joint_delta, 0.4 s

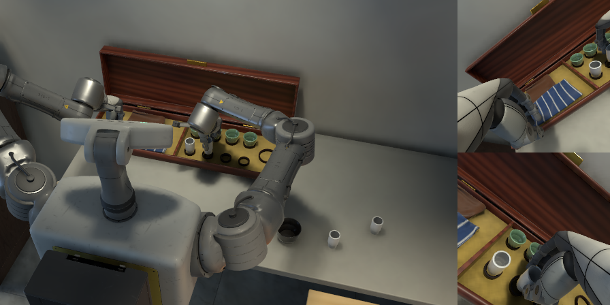R joints 78 28 -80 74 -132 64 -107, 711 8 71, 0 0 -100, 100 1 0, 23, tips 15 30 134, 26 68 136, 7 69 135, -11 46 61. L joints 98 74 -123 124 43 -44 95, 610 286 162, -9 0 -100, -100 -1 9, 9, tips 17 -38 135, 24 -63 135, 6 -63 136, -11 -64 132. Torso joints 740. Base. Camera -555 -356 1382, 68 16 -72, 24 -97 2

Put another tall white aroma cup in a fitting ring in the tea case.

R496498498496496496501485t501515496i498491498m500494498r500500500 L500500500500500500500501t500500500i500500500m500500500r500500500 B500500500
